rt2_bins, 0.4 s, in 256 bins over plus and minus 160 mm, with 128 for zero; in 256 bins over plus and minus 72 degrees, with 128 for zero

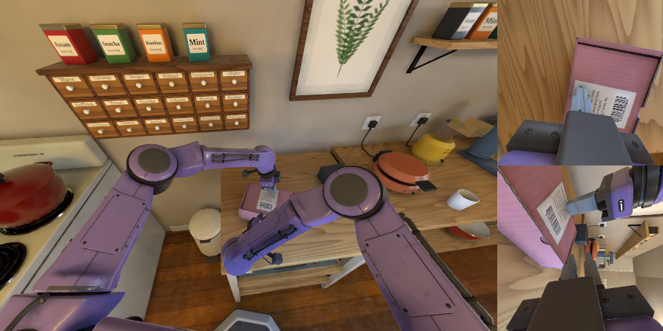R 455 -49 124, 81 -54 -22, 23 -4 97, 18. L 591 -32 91, 11 -26 -96, -98 12 -14, 0. Base. Camera 131 11 664, 72 10 -69, 13 -99 0

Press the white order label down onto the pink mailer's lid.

0 122 72 134 129 133 128 192 118 130 136 128 128 128 255 128 128 128
